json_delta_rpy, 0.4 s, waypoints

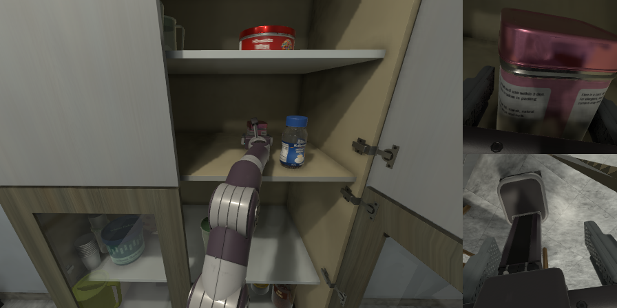R 300 -188 223, 0 0 -100, 0 -100 0, 94. L 621 542 573, 75 66 -5, 66 -75 0, 94. Camera 8 69 781, 65 67 -35, 72 -70 0

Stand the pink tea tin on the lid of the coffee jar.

{"right": {"position": {"x": -0.7, "y": -0.6, "z": 0.1}}, "left": {"rotation": {"roll": 0.1, "pitch": -0.1, "yaw": 0.1}, "grip": 0.60}}
